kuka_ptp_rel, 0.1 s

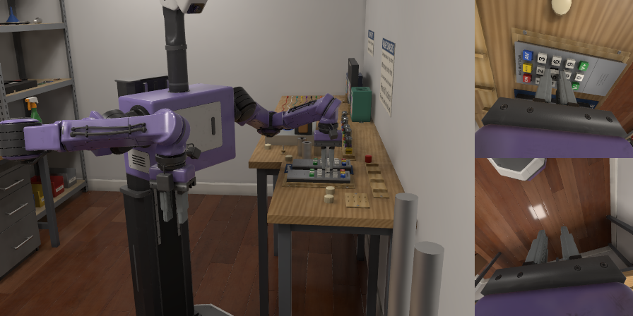R joints 152 81 38 131 66 111 -102, 373 -307 142, 0 0 -100, 92 38 0, 28. L joints 141 124 49 132 -51 -142 -166, 310 442 66, 1 0 -100, -84 -55 0, 15. Torso joints 674. Base. Camera 1199 -961 589, -66 70 -29, 73 68 -3

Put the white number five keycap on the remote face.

R: PTP_REL {A1 0.04, A2 0.04, A3 0.00, A4 0.04, A5 -0.03, A6 0.05, A7 0.00}
L: PTP_REL {A1 -0.06, A2 0.03, A3 0.07, A4 0.03, A5 0.00, A6 0.02, A7 -0.03}
L: GRIP(0.4)
